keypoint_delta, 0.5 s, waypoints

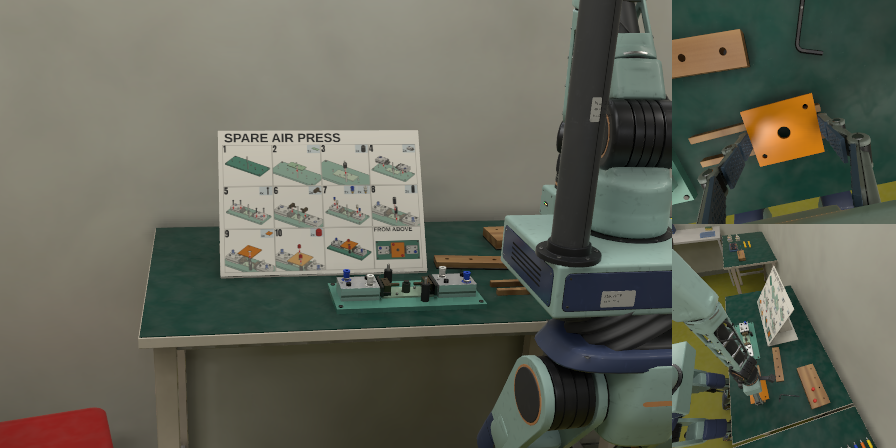R 462 623 1524, 0 100 1, 99 0 15, 95. Base. Camera 649, 1 33 95, 100 -3 0

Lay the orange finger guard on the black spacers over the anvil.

R486443497511500493486501506 B500500500
